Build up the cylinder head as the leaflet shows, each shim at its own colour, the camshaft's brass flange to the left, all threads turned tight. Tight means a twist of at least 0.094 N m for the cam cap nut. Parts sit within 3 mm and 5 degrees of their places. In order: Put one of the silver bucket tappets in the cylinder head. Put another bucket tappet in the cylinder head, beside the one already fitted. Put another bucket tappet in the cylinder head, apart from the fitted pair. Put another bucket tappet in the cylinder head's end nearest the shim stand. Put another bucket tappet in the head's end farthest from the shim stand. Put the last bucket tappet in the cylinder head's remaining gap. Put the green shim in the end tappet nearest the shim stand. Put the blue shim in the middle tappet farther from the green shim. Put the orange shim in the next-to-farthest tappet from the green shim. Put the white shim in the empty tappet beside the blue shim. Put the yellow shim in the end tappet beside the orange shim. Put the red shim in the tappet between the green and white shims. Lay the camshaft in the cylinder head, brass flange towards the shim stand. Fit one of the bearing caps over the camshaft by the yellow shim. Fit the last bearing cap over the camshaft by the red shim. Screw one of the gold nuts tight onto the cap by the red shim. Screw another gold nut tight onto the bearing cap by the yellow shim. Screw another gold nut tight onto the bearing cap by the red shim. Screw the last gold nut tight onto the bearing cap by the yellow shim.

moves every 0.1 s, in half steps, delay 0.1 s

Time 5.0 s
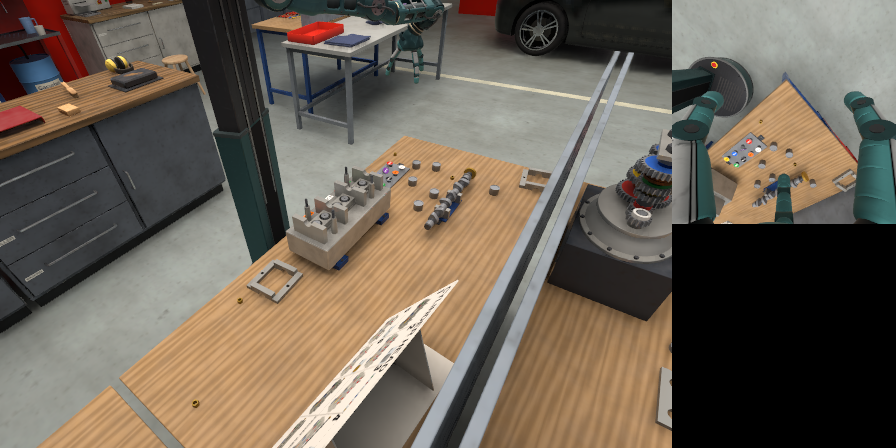C541 R565629629500600500595500470148t500416653i573542653m427542653e524560593

hold
hold
hold
R500502502
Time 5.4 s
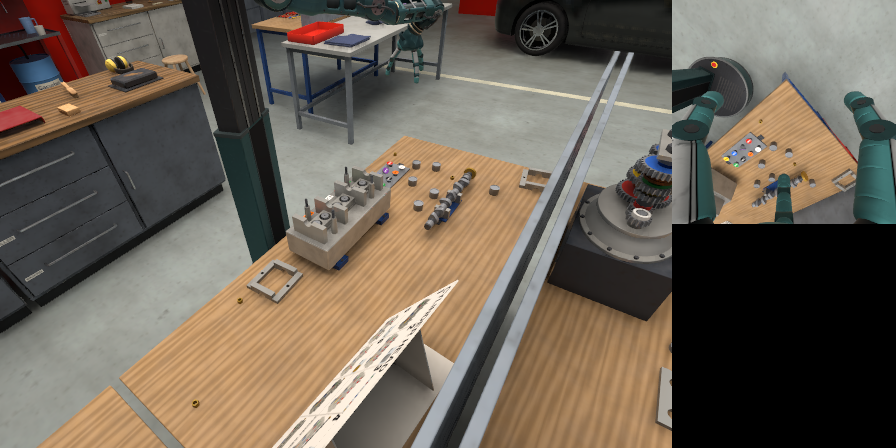C541 R565629628500600500595500470148t500416653i573542653m427542653e524560593

hold
hold
hold
R505512481t500503500i497498500m503498500 B500500500
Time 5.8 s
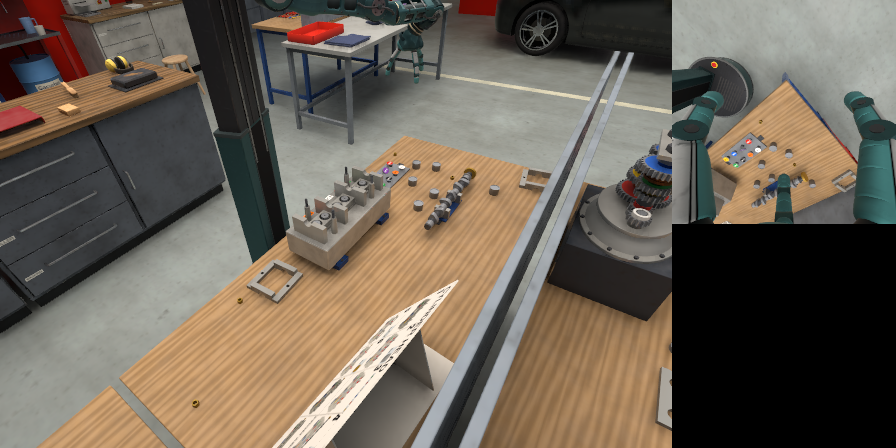C541 R565629629500600500595500470148t500416653i573542653m427542653e524560593

R513526462498498498500t500509500i493496500m507496500
R520538443495496497500t500512500i490494500m510494500
R523544430495494497500t500510500i491495500m509495500
R519552419495492497500t500507500i491495500m509495500
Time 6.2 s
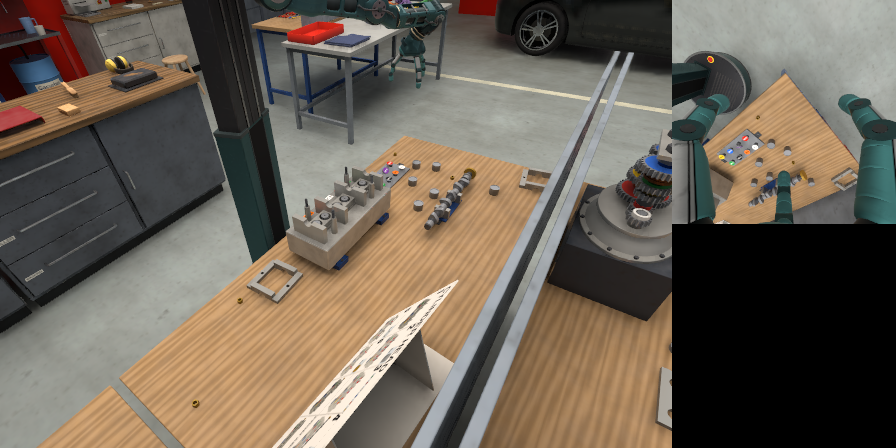C541 R568635619502600498596498472131t500427653i564537653m436537653e526563588

R516556411495490497500t500505500i491495500m509495500
R512556410496488499500t500505500i491495500m509495500
R508556408496488499500t500506500i491495500m509495500
R504556409496486499500t500507500i490495500m510495500
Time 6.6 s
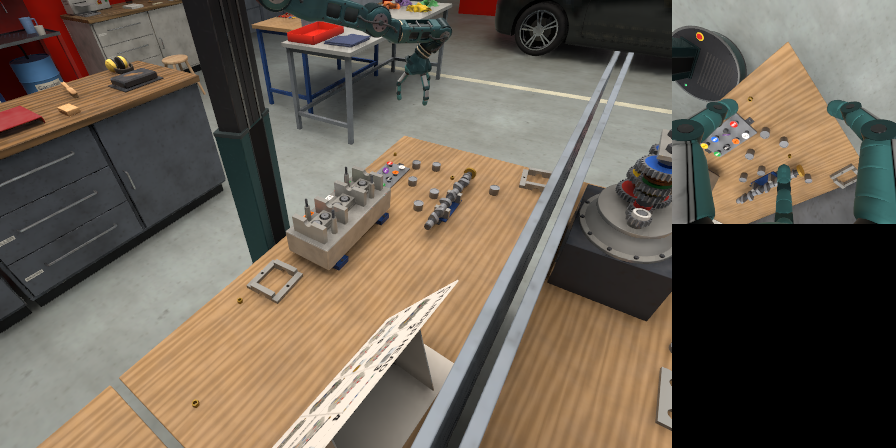C541 R571647600503600496598496480109t500434653i553531653m447531653e526571578

R497556407498484500500t500508500i490494500m510494500
R494556408498480500500t500508500i490494500m510494500
R490556409498478500500t500508500i490494500m510494500
R484556409500474502500t500508500i490494500m510494500
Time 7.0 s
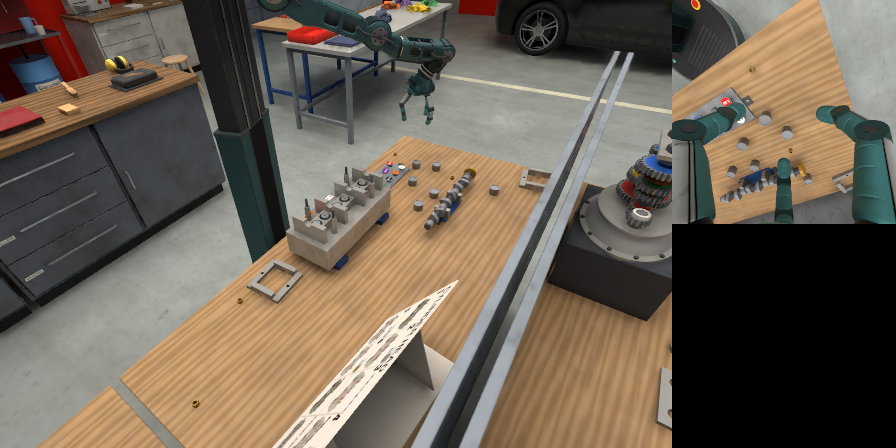C541 R571660580504600495600496493085t500444653i541524653m459524653e525580568

R480556410500472502500t500508500i489494500m511494500
R478556416502468502500t500511500i495497500m505497500
R477556422504464501500t500512500i495497500m505497500
R479550432504464501500t500512500i496498500m503498500
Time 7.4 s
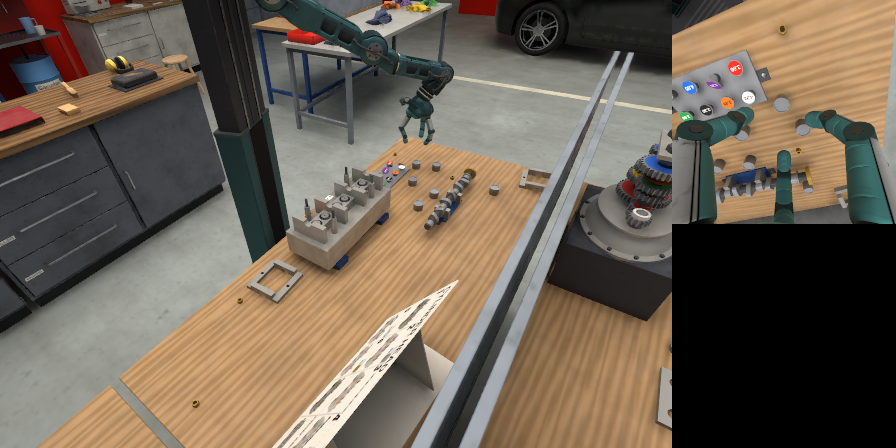C541 R566672561503600498599497515061t500456653i531518653m469518653e521587559

R480544444504464501500t500503499i494497499m506497499
R484538454504462501500t500512497i483490494m517490494
R486536459504462501500t500504500i500500499m501500500e500496484
R489532465504464499500t500508498i494496497m506496497
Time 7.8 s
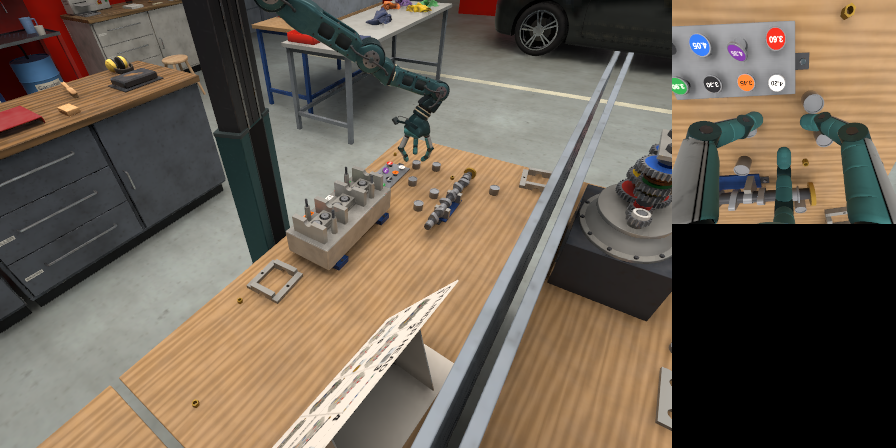C541 R562681549502600503591497542036t500468651i520512650m480512650e521589554

R494526473504464499500t500499501i508505502m492505502
R495522476504464499500i506503502
R495520478504462497500
R498516482502462498500
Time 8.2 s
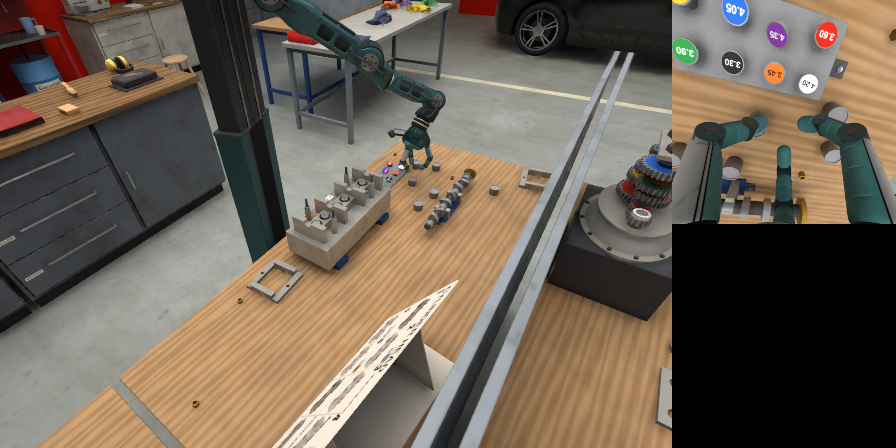C541 R561687543501600507576495565045t500469652i526515652m474515652e517594552

R496514486500464498500t500499500
R500508488499464496500
R498506488498462498500
R498502488498462498500
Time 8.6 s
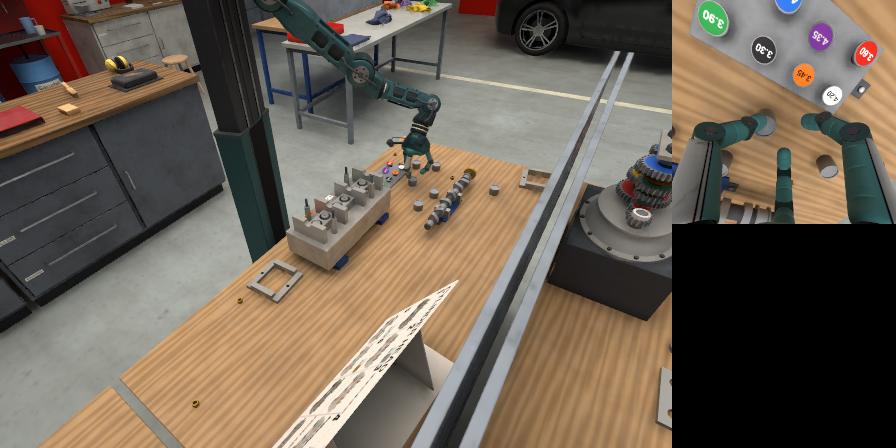C541 R560689540501600508554493584048t500468652i528516652m472516652e510601552

R498498488495464497500
R496494488494464497500
R495492491494464499500
R495490491494468499500
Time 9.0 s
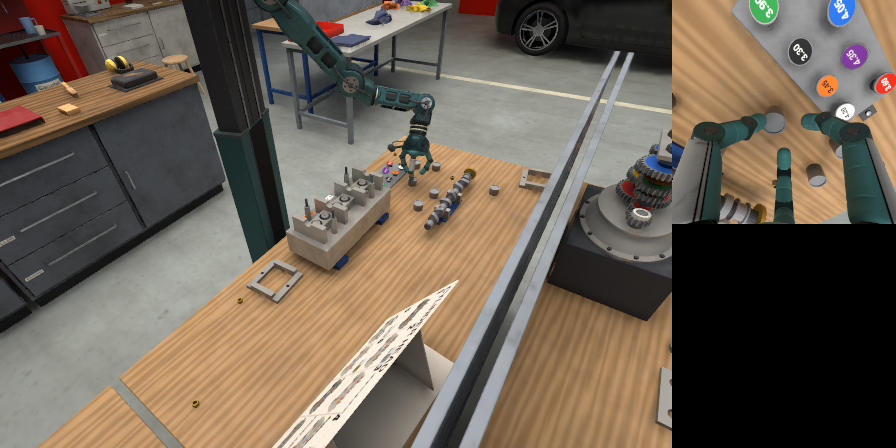C541 R559689537500600504529496596048t500468652i528516652m472516652e501608553

R495492491492472499500
R495504493494482501500
R497516496498492500500
R500514498
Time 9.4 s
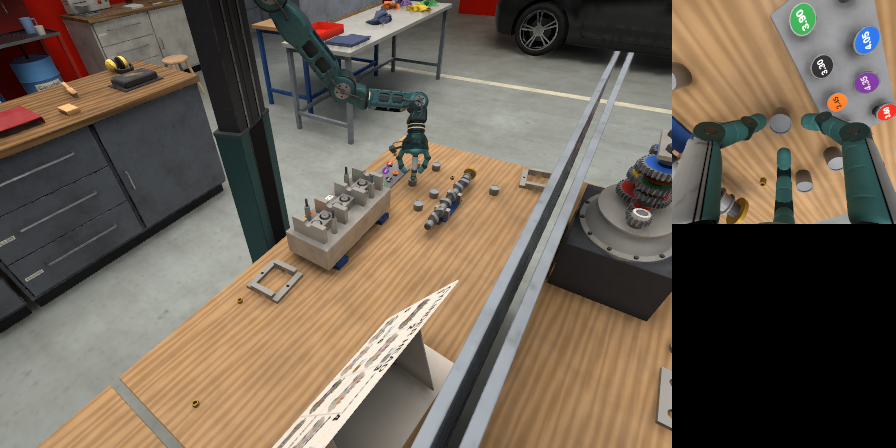C541 R558689535500600500511500599048t500468652i528516652m472516652e497611554

hold
R500500500
hold
R500502500t500502500i498499500m502499500
R502510498t500504500i496498500m503498500
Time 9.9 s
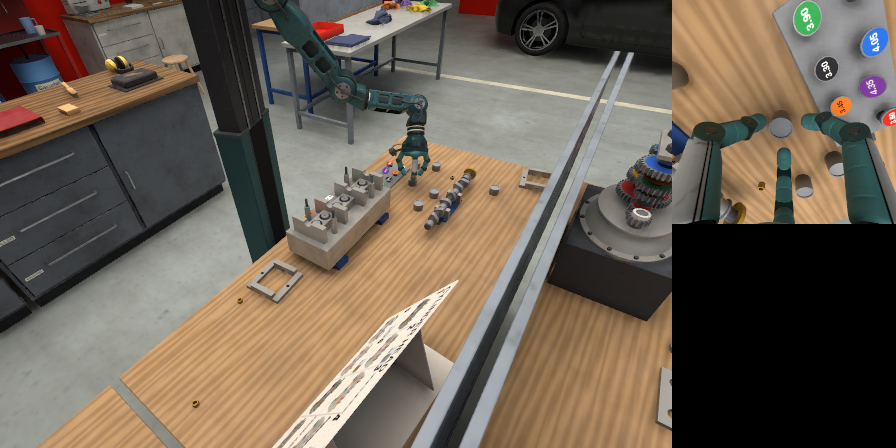C541 R558690535500600500511500599048t500468652i528516652m472516652e498611554

R503516494t500504500
R503516495t500504500i496498500m503498500
R502512498t500504500i496498500m503498500
Rt500504500i496498500m503498500
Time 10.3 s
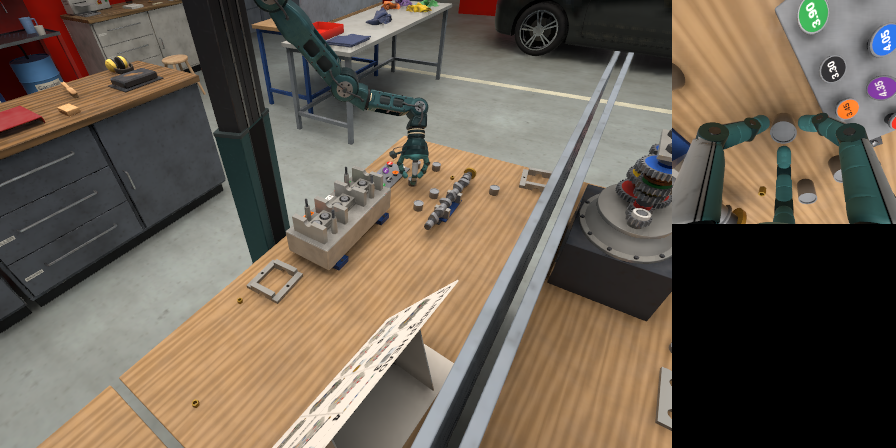C541 R559693534500600500511500599037t500473652i523513652m476514652e500609553

Rt500504500i496498500m503498500
Rt500504500i496498500m503498500
Rt500504500i496498500m503498500
Rt500501499i498499499m501499499
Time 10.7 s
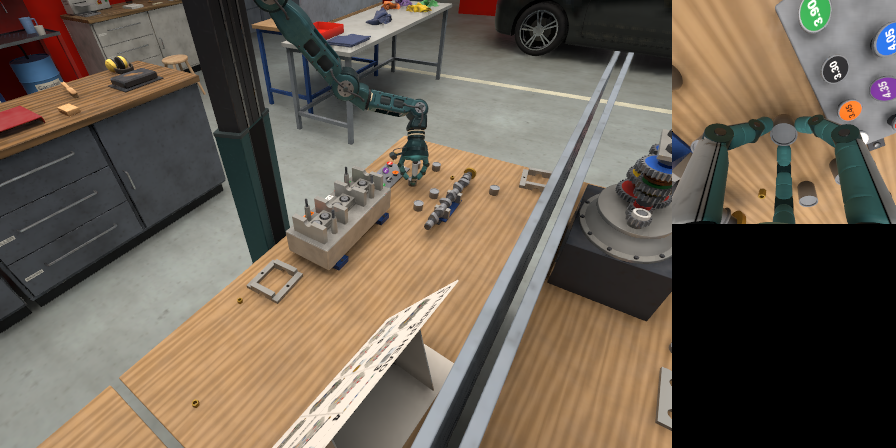C541 R559693534500600500511500599030t500477653i520511653m479512652e500609553

Rt500505498i493496497m507496497
Rt500509496i488493494m512493495
Rt500510496i487492493m513492494
Rt500510496
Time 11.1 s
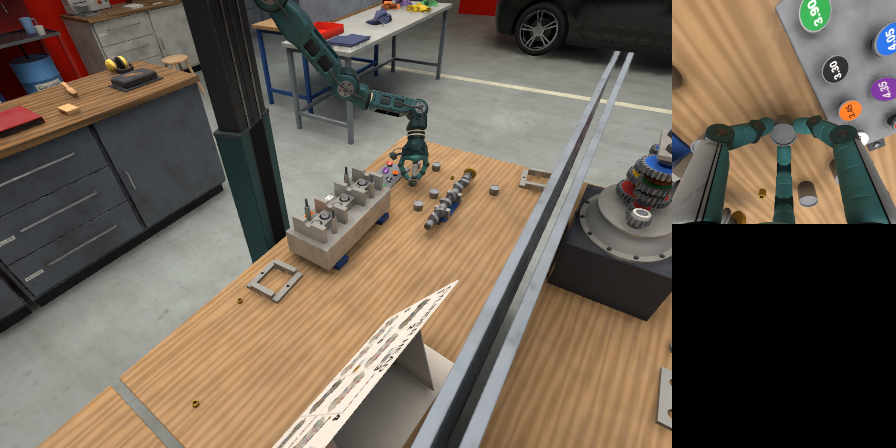C541 R559693534500600500511500599028t500478652i518510652m480512652e500609553

R500496500
R500480500500498500500i489494495
R498458498500496500500
R486436490498492500500
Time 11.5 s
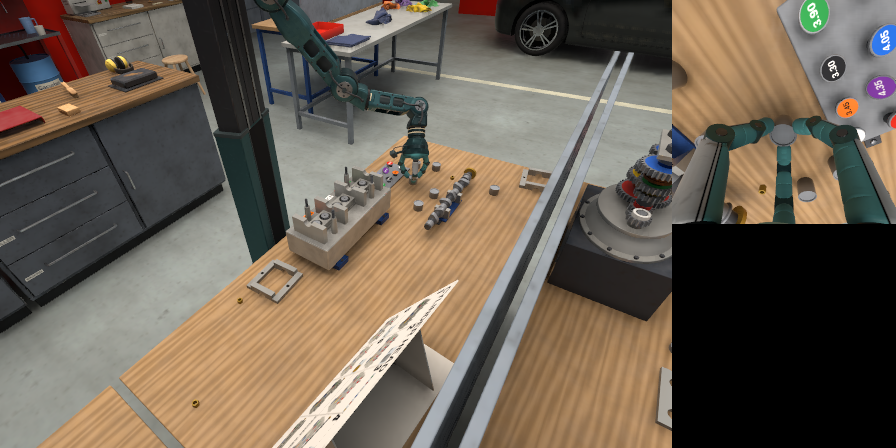C541 R558687534500600500509500600028t500478652i518510651m480512652e497611553

R475420479498488502500
R459416467498486502500
R448418457498486502500
R438426448498484502500
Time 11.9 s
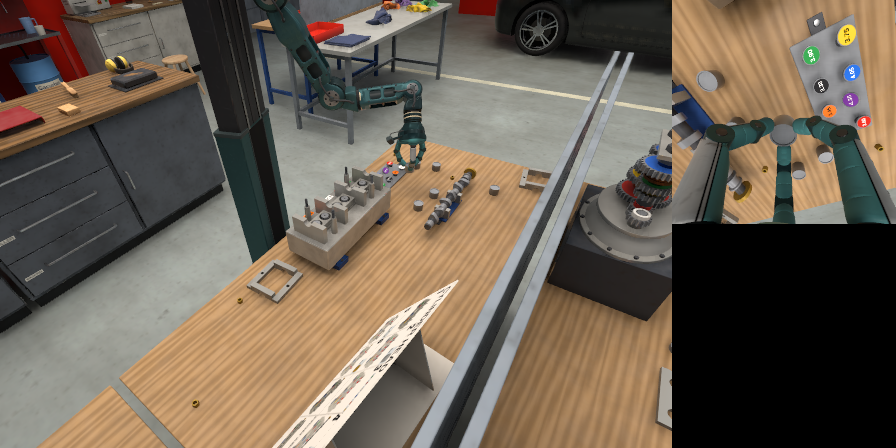C541 R549669526500600499499501600028t500478652i518510651m480512652e485618552

R434434442500484502500
R427440439500484502500
R427444437498484502500
R425450438498484502500
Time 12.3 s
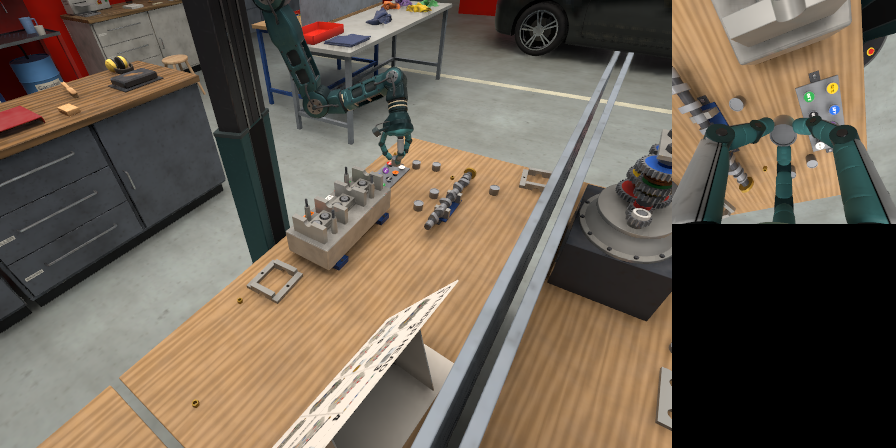C541 R536657515499600499488501599028t500478652i518510651m480512652e474622549

R425454436498484502500
R422458434498484502500m512492494
R422464434496484503500m512491494
R420478432496484503500m512491494
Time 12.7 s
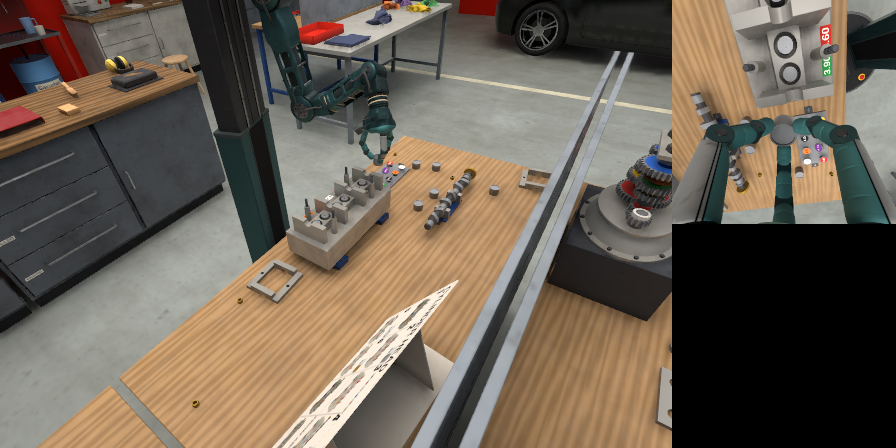C541 R517648499498600497474503597028t500478652i518510651m480512652e465624547

R420494434498486502500m512491494
R434522446498486502500m512491494
R454548462498488502500m512491494
R477554481498492502500m512491494
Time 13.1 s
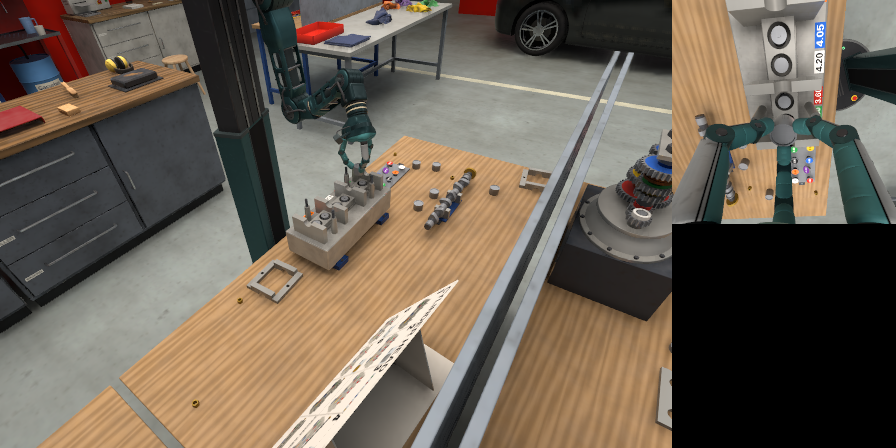C541 R504652489497600496466503594028t500478652i518510651m480512652e457625548

R493542495498496502500m512491494
R500524500i490494495m512491494
Rm512491494
Rm512491494
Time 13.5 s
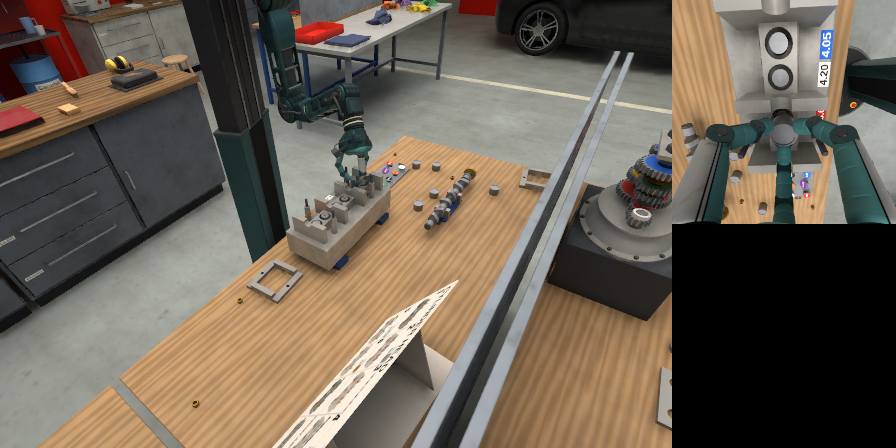C541 R504658488497600496464503593028t500478652i518510651m480512652e455625550

Rm512491494
Rm512491494
R500502500496500499500m512490494
R500506498492498499500m512490494
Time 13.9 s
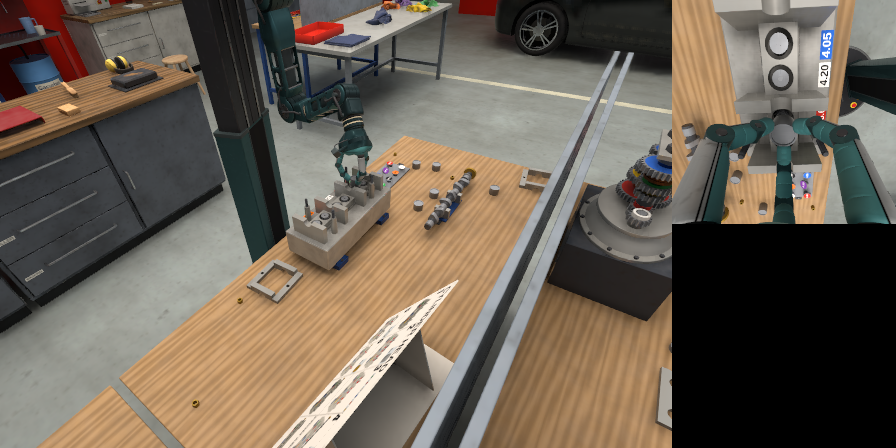C541 R504659488497600494464504593028t500478652i518510651m480512652e455625550

R500510498494498499500m512490494
R500512500m512490494
R500510500m512490494
R500508500m512490494
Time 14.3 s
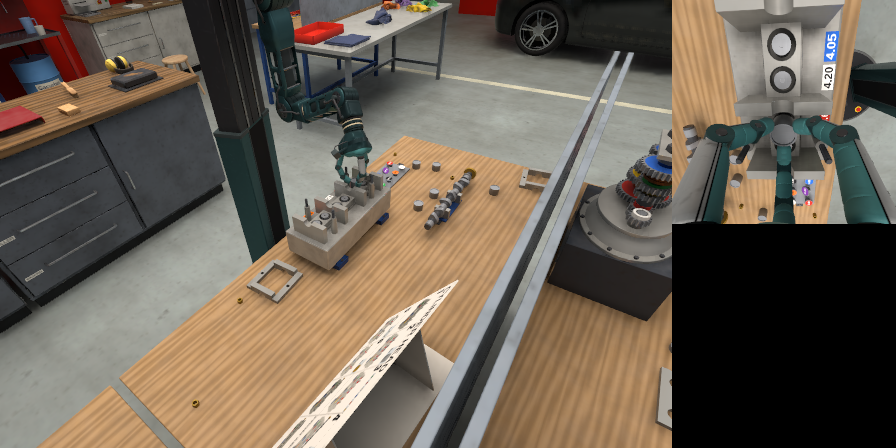C541 R504661488498600492463507593028t500478652i518510651m480512652e453625552

R500508500m512490494
R500508500m512490494
R500506500i490494496m511490494
Rm511490494
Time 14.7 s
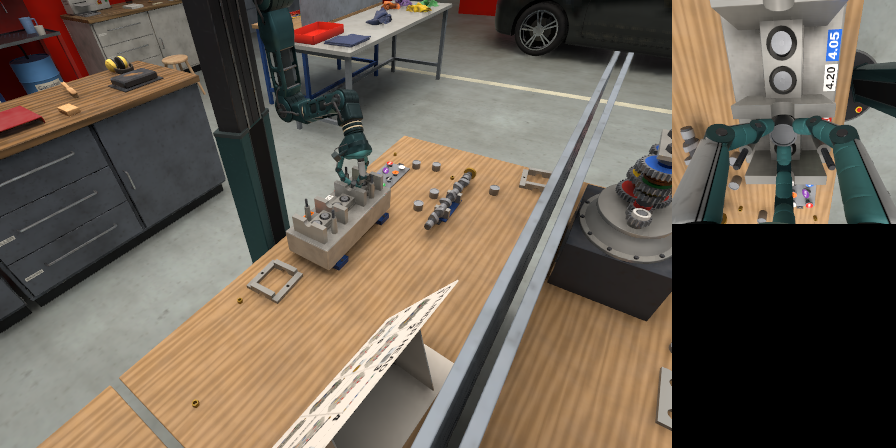C541 R504662488498600492463507593028t500478652i518510652m480512652e453625552

Rm512490494
Rm511490494
Ri490494495m511490494
Rt500505498i495497498m505495498
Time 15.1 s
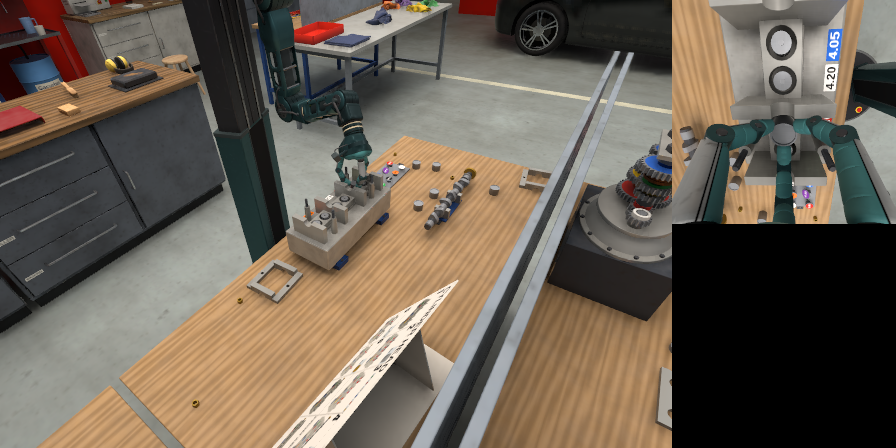C541 R504663488498600492463507593028t500478652i518511652m480512652e453625552

Rt500499500i499500500m499500500
Ri501500500
Rt500498500i501501500m499501500
Rt500498500i502501500m499501500
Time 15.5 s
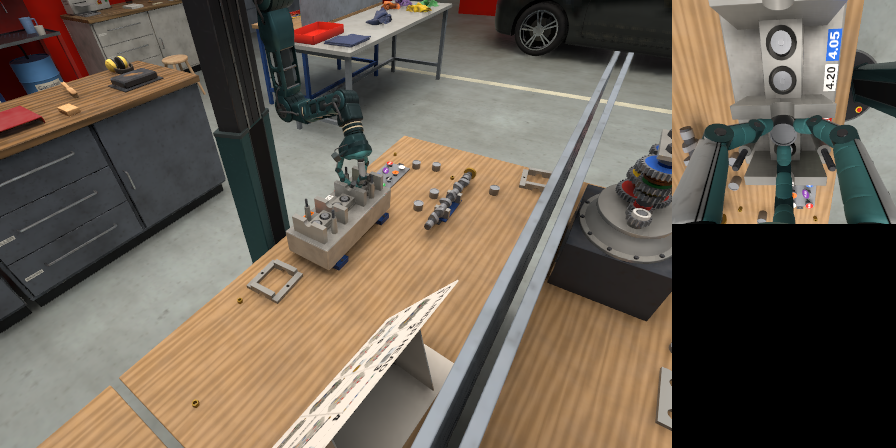C541 R504663488498600492463507593031t500476652i519511652m478513652e453625552

Rt500497500i503502500m498501500
Rt500493500i510506500m494503500
Rt500492500i511506500m495503500
Rt500492500i511506500
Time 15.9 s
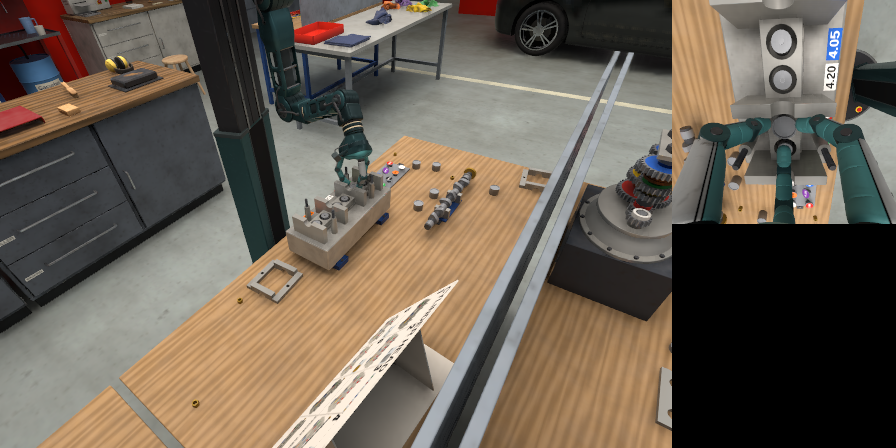C541 R504662488498600492463507593044t500470652i525515651m473516652e453625552

Rt500494501i509505501
Rt500495501i508505501
R496498499
R496492499t500501500i499500500m504498499
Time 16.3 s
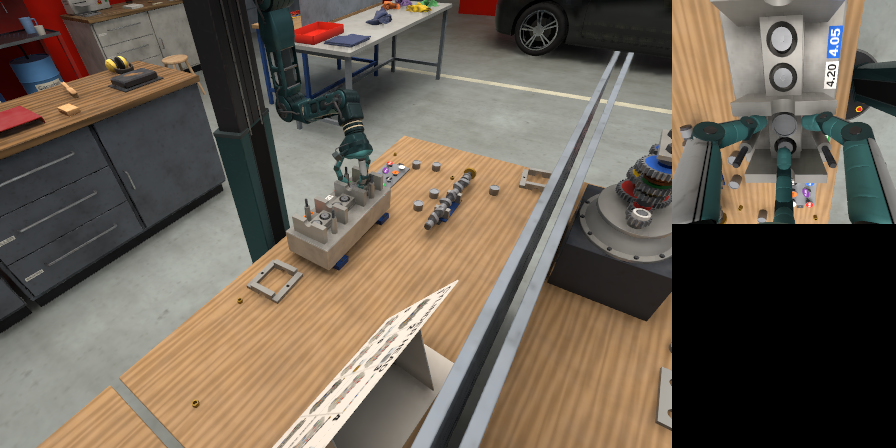C541 R504662488498600492463507593049t500467652i529517651m472516652e453625552

R497486496t500506499i493496499m508495498
R499472496t500510497i487492496m512493495
R502458500500502500500t500498501i500500501m496502501
R517446504502502500500i505503502
